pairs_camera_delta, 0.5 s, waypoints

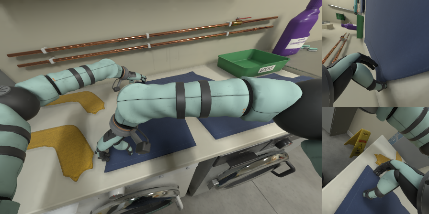R -128 145 324, 8 74 67, -98 18 -8, 56, tips 13 5 105, 18 73 106, 4 74 105. L -133 -139 635, -3 22 97, -96 28 -9, 49, tips 13 -9 104, 18 -70 106, 4 -70 105. Base. Head 15 24. Camera 332, -8 -74 -67

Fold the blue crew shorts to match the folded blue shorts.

R: position x=+1 y=+2 z=+2 grip=+1 thumb thumb_x=+0 thumb_y=+0 thumb_z=+0 index index_x=+0 index_y=+0 index_z=+0 middle middle_x=+0 middle_y=+0 middle_z=+0 | L: position x=+0 y=+2 z=+2 rotation rx=+0.0 ry=+0.7 rz=-0.1 grip=+1 thumb thumb_x=+0 thumb_y=+0 thumb_z=+0 index index_x=+0 index_y=+0 index_z=+0 middle middle_x=+0 middle_y=+0 middle_z=+0 | base forward=+0 left=+0 turn_left=+0.0 | head pan=+0.0 tilt=+0.1
